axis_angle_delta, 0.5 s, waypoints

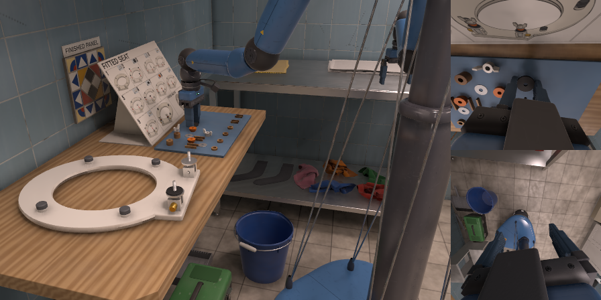R 270 -442 112, 0 0 -100, -57 -82 0, 94. L 560 304 22, 0 0 -100, 51 -86 0, 35. Base. Camera -577 928 509, 75 -50 -42, -56 -83 -2

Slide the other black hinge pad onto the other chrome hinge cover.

right position: 0.0 0.0 0.0
left position: -4.2 2.6 3.5; gripper: 0.0
base: 0.0 0.0 0.0
